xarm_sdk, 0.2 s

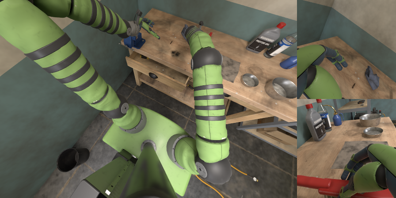R 844 -8 90, 64 -4 -77, -3 -100 3, 35, tips 14 20 147, 22 69 144, 6 70 144. L 591 316 253, 59 -61 -53, -69 -72 5, 118, tips 15 27 141, 23 -110 144, 6 -110 144. Camera 22 30 688, 31 18 -93, 51 -86 0
right.set_servo_cartesian([843.7, -8.1, 90.4, 177.7, -39.5, -0.4])
right.set_gripper_position(250)
right.move_thumb(14.3, 19.7, 147.3)
right.move_index(22.5, 69.1, 143.8)
right.move_middle(5.8, 69.8, 144.0)
left.set_servo_cartesian([590.5, 316.3, 253.4, 174.4, -57.8, -39.0])
left.set_gripper_position(850)
left.move_thumb(15.1, 27.5, 140.9)
left.move_index(23.2, -110.2, 143.8)
left.move_middle(6.1, -110.3, 143.7)

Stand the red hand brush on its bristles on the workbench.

right.set_servo_cartesian([852.7, -12.5, 65.6, 178.1, -39.7, -1.7])
right.set_gripper_position(142)
right.move_thumb(17.5, 50.5, 145.4)
right.move_index(21.0, 47.6, 136.4)
right.move_middle(5.4, 55.8, 138.2)
left.set_servo_cartesian([590.3, 316.6, 253.3, 174.5, -57.8, -39.1])
